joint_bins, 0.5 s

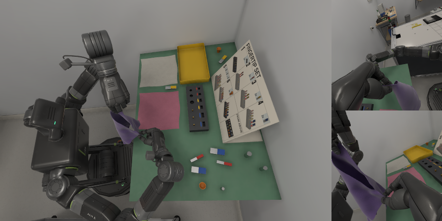R joints 102 39 -57 78 144 -86 17, 484 -93 193, -77 47 -43, 52 86 0, 0, tips 14 39 125, 17 51 126, 6 45 62, -10 43 56, -22 42 51. L joints 140 6 -57 51 120 -103 -3, 446 -41 359, -20 -4 -98, -21 98 0, 0, tips 14 -40 125, 18 -52 126, 6 -45 63, -10 -43 56, -22 -42 51. Torso joints 114. Base. Camera 641 -347 846, -4 46 -89, 97 -20 -14

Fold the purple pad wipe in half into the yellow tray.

144 146 125 154 103 149 156 0 128 128 128 128 128 128 128 128 128 128 128 128 128 128 128 125 146 127 152 118 138 140 1 128 128 128 128 128 128 128 128 128 128 128 128 128 128 128 128 128 128 128
